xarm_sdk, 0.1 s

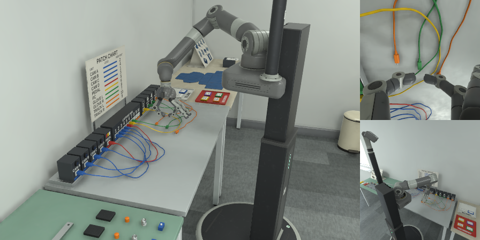R 541 7 72, -9 9 -99, -97 -24 7, 16, tips 0 -21 158, 30 125 157, 0 18 160, -30 124 157. Base. Camera -402 1521 820, 45 -80 -40, -87 -50 1
arm.set_servo_cartesian([541.5, 6.8, 72.0, 176.1, 6.2, -76.5])
arm.set_gripper_position(91)
arm.move_thumb(0.0, -21.3, 158.1)
arm.move_index(30.3, 124.6, 157.1)
arm.move_middle(0.0, 18.2, 160.2)
arm.move_ring(-30.3, 124.2, 157.1)
base.move(0.0, 0.0, 0.0)

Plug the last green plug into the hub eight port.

arm.set_servo_cartesian([538.1, 4.7, 69.8, 176.1, 5.9, -76.2])
arm.set_gripper_position(94)
arm.move_thumb(0.0, -20.7, 158.6)
arm.move_index(30.3, 125.2, 156.4)
arm.move_middle(0.0, 18.5, 160.2)
arm.move_ring(-30.3, 123.9, 157.5)
base.move(0.2, 0.0, 0.0)
